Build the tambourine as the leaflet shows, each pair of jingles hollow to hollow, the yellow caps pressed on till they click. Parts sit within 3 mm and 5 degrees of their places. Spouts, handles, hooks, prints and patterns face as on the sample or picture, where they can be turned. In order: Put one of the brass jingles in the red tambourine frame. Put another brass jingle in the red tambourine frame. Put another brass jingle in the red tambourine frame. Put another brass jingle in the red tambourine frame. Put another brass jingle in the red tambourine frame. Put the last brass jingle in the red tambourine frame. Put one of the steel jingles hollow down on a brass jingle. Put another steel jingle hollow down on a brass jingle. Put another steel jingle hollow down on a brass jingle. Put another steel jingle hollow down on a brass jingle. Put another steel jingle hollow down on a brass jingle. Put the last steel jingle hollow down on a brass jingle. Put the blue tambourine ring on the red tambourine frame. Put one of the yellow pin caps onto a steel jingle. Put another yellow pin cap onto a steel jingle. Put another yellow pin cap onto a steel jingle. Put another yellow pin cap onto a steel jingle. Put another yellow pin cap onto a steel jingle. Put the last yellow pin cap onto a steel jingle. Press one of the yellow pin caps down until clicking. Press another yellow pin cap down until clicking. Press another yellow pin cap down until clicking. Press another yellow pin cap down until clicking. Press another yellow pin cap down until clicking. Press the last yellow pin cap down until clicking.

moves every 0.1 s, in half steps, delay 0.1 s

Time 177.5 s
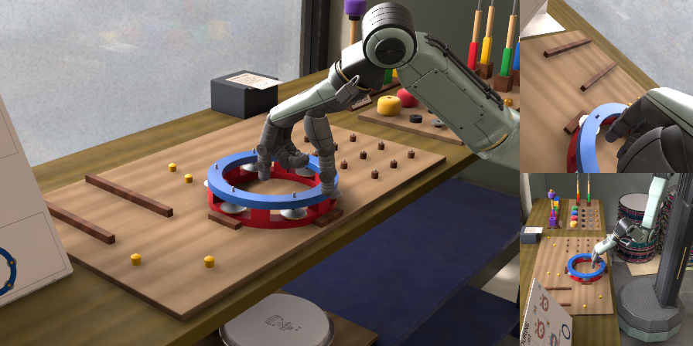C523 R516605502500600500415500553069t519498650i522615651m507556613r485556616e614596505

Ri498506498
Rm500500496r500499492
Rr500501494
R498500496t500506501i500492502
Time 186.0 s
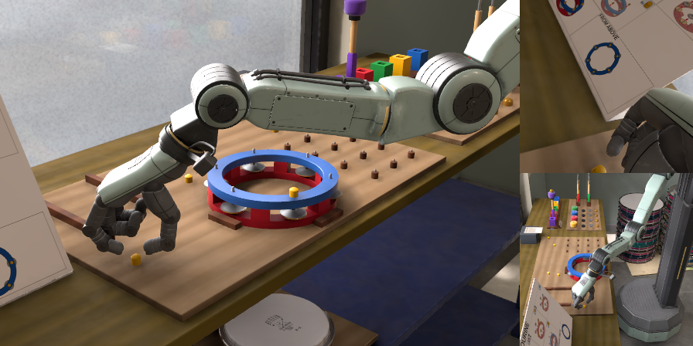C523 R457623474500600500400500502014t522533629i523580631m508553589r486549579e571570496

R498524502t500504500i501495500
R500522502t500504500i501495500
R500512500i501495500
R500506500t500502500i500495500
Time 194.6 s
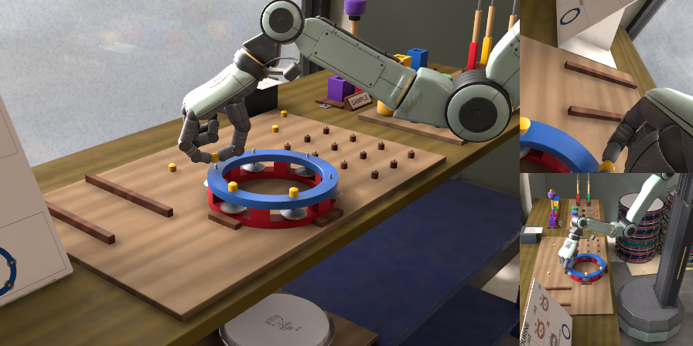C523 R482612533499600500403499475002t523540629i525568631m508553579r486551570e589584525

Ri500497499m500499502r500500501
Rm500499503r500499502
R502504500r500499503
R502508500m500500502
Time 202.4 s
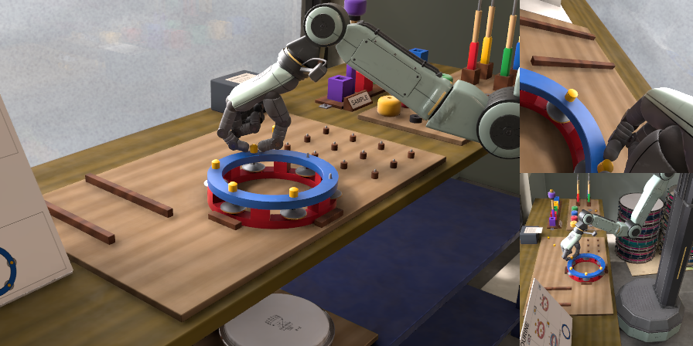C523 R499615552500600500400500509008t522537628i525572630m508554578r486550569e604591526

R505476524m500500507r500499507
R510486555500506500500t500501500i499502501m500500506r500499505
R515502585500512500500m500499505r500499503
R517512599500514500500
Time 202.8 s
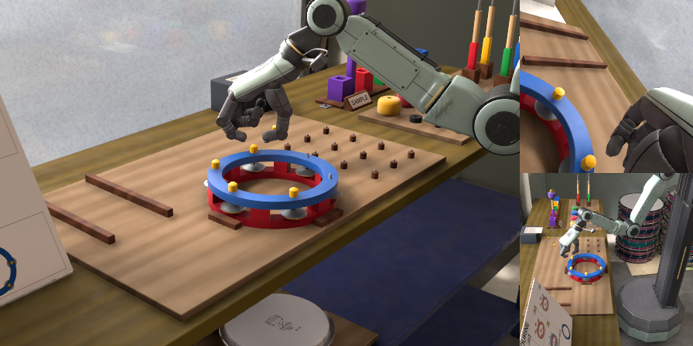C523 R500612558500600500401500511014t522533629i524579630m508553586r487549578e603590528

R517516601500514500500r500500501
R519518598500514500500
R519518598502514500500
R517518601502514500500
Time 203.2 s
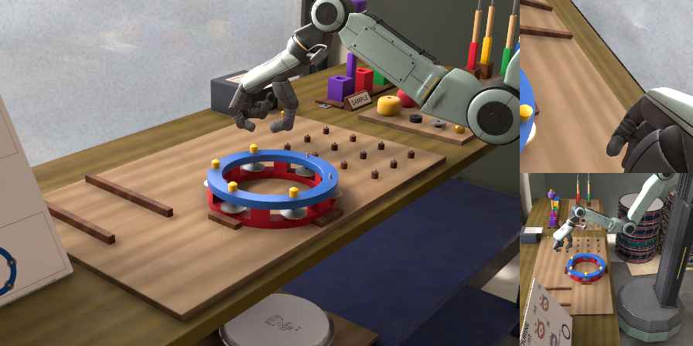C523 R504615580500600499402500521014t522533629i523580631m508552589r487548579e603589536

R517518599502516500500
R516518593502516500500
R515520585502514500500
R511520565
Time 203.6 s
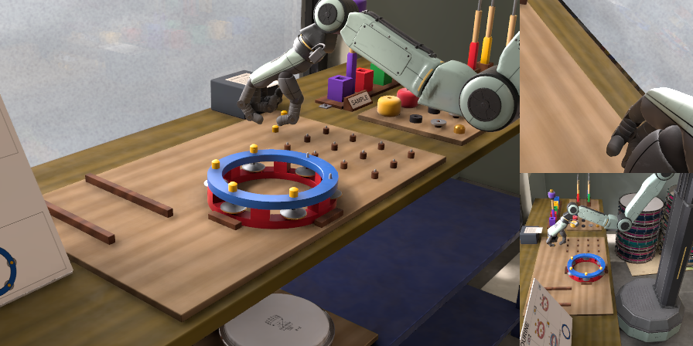C523 R508619602500600500405500532014t522533629i523580631m508552589r487548579e602586544

R509520543500504502500
R504512522
R503506506502500500500
hold
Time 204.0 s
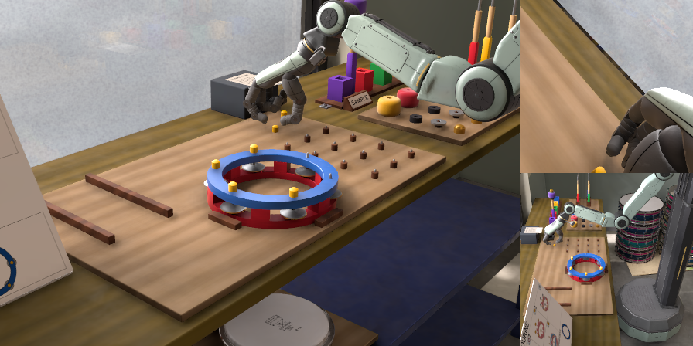C523 R510623612500600499407500536014t522533629i523580631m508552589r487548579e602584549

hold
R500512498t500502500i500498500
R500522498t500505500i501495500
R500520498i501495500
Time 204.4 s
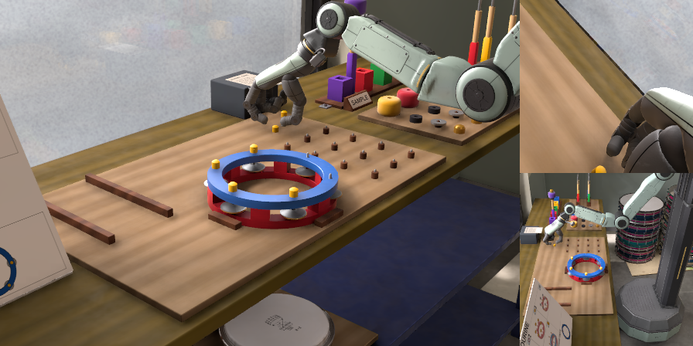C523 R510624612500600500407500536013t522534629i523580631m508552589r487548579e602584548

R500512500i501494500
R500506500i501495500
Rt500501500i500495500
Rt500502500i500495500
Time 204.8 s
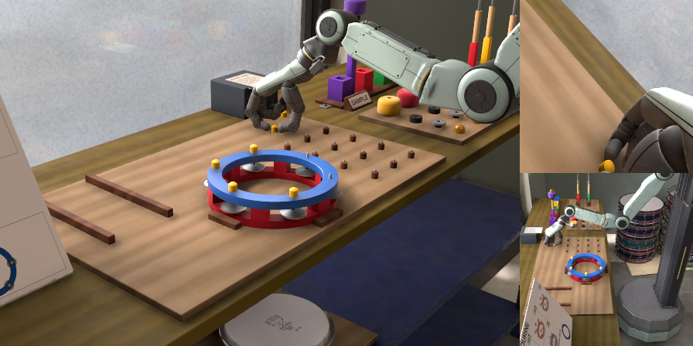C523 R510627612500600500407500536005t522538629i524572631m508552589r487548579e602584548

Rt500503500i500495500
Rt500499500i500499500
Rt500502498i500498498m500500498r500500498
Rm500500496r500500496
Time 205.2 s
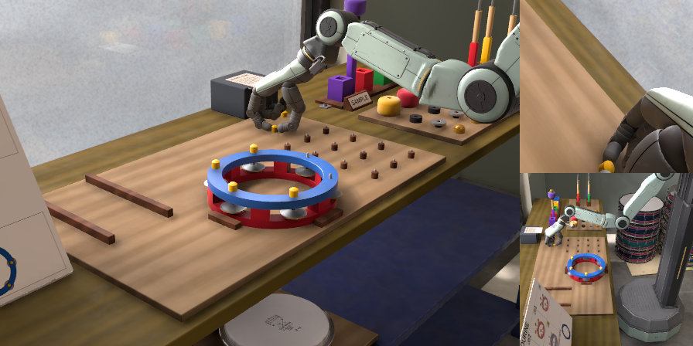C523 R510627612500600500407500536003t522539629i524569631m508552589r487548579e602584548

R500500500t501505498i501496499
R500490498m500500496r500500496
R501480492m500500496r500500497
R507474469t500503499m500500496r500500497
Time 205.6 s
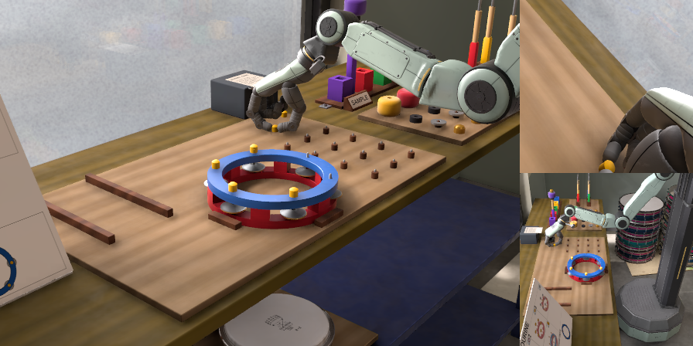C523 R510627612500600500407500536002t522540628i525568631m508552585r487549575e602584548

R512472442m500500496r500501497
R515472422
R518476409m500501497r500501498
R519480403
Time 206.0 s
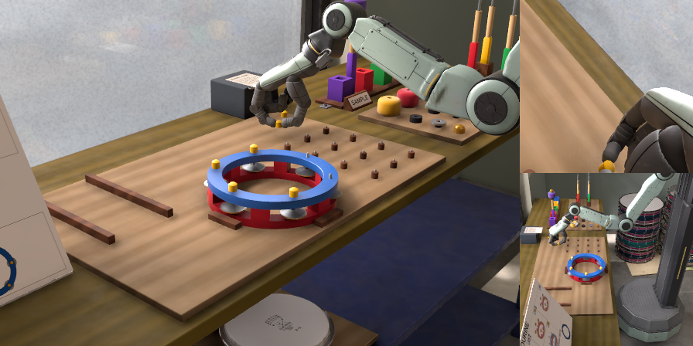C523 R512621601500600501407499536002t522540628i525568631m508552580r487549571e606588541

R517482403r500501498
R517482403
R519480403
R519480401
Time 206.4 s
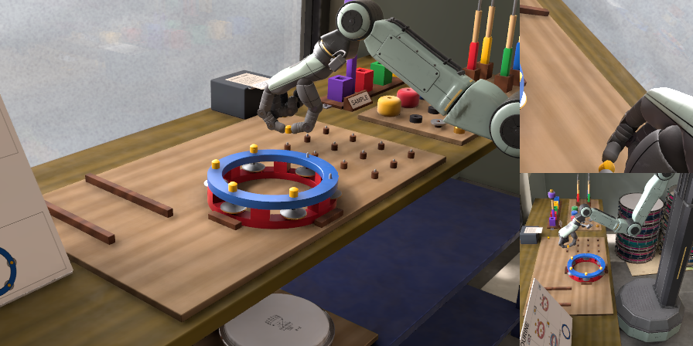C523 R516616579499600501407499536002t522540628i525568631m508553578r486550569e613594530

R519482403
R518484405
R516486412
R512498430
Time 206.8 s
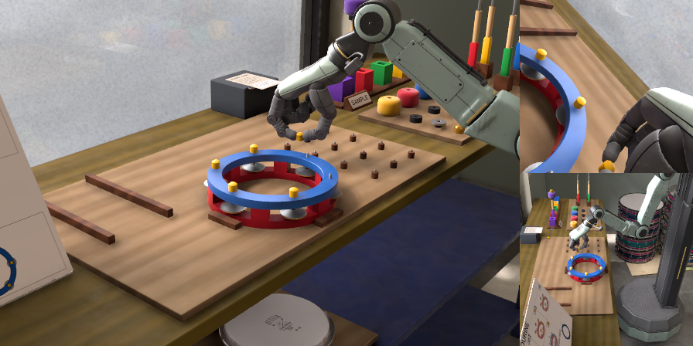C523 R521612558499600501407499536002t522540628i525568631m508553578r486551569e620597521

R509506453
R506506477
R501502494
hold
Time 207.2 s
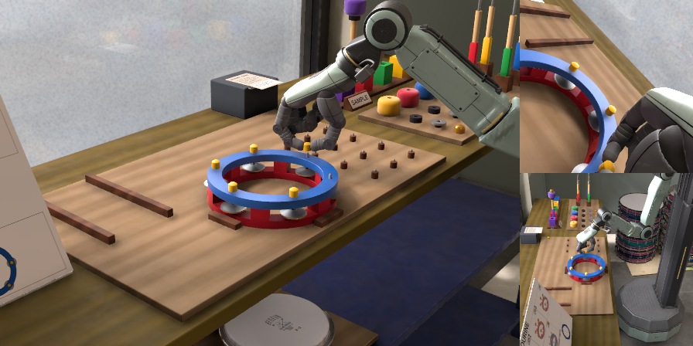C523 R523612547500600501407499536002t522540628i525568631m508553578r486551569e624598517

hold
R500504500
R500508500
R500512500
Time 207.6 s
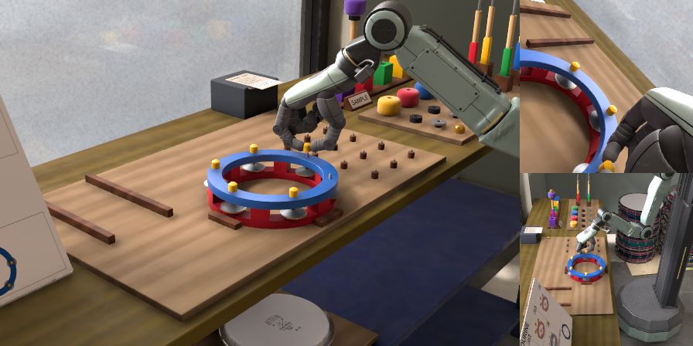C523 R523613547500600500407500536002t522540628i525568631m508553578r486551569e624598517

R500510500
R500506500
hold
hold
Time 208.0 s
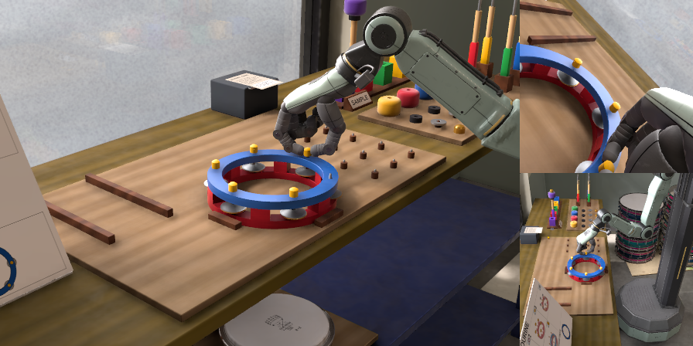C523 R523615547500600500407500536002t522540628i525568631m508553578r486551569e625598517

hold
Rt501502500i500498499
R498502500t500501500i500500501
Rt500499500i500501500
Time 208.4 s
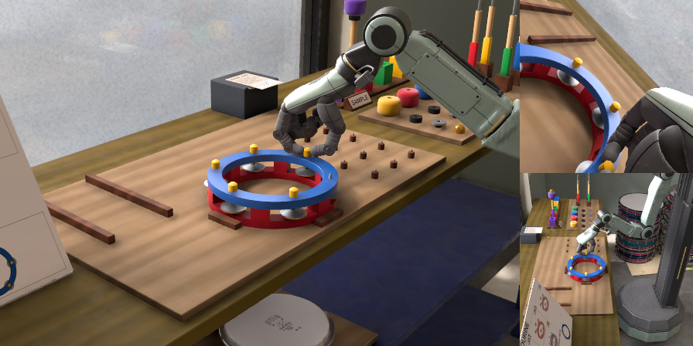C523 R523615547500600500407500536003t522539629i525568631m508553578r486551569e625598517

hold
Rt500499499i500501499
Ri500502500
Rt500495500i499505500m500500501r500500501
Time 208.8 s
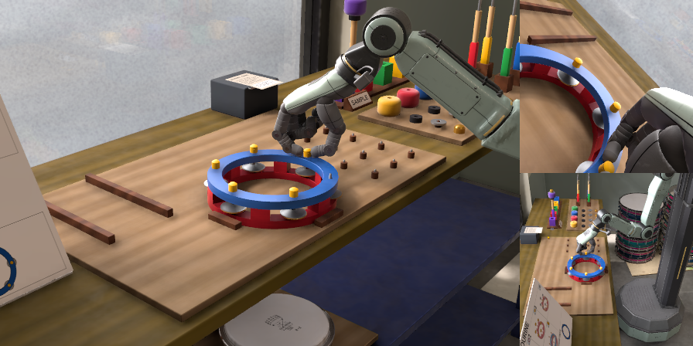C523 R523615547500600500407500536005t522537628i525569631m508553578r486551569e625598517

R500496502t500491500i499510500m500499505r500499505
R501480506t500493501i499508500m500500507r500498507
R500466516t500498501i499505500m500500507r500498507
R497470543500504500500t500503500m500500506r500499505
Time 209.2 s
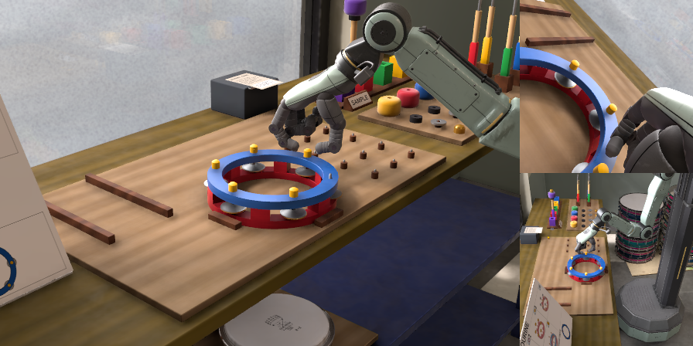C523 R522612548500600500407500536018t522529629i524579631m508553584r487549575e624598517

R495484565500510500500r500500504
R496494555500520500500m500500503
R498500534500530500500
R499504528502536500500
